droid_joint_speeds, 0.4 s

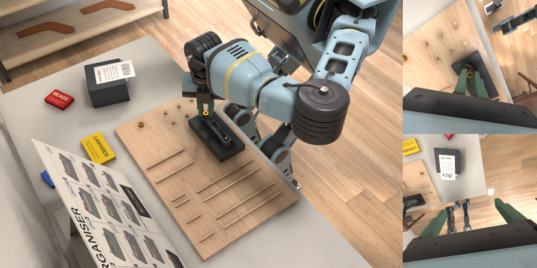R joints 161 48 -94 103 122 -108 59, 438 -249 339, 0 0 -100, 0 -100 0, 110. L joints 128 37 -97 122 92 -85 -46, 418 128 74, 0 0 -100, -76 65 0, 15. Torso joints 332. Base. Camera 800 732 860, -33 -54 -78, -84 55 -3

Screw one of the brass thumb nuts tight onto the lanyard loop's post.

[0.00, 0.00, 0.00, 0.00, 0.00, 0.00, 0.00, 0.00, -0.04, -0.01, 0.04, 0.00, -0.02, -0.04, -2.17, 1.00, 0.002, 0.000, 0.000, 0.000]
